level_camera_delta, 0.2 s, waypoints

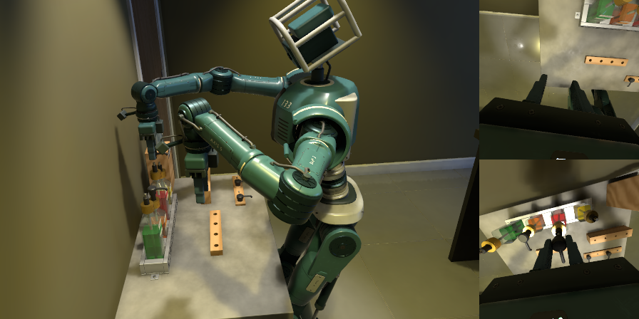R -305 529 1125, -1 100 1, -7 -1 100, 26. L -110 490 807, 0 100 0, 8 0 100, 46. Base. Camera 821, -2 45 90, 100 3 0

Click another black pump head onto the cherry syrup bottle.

R499505500500500500490 B500500500
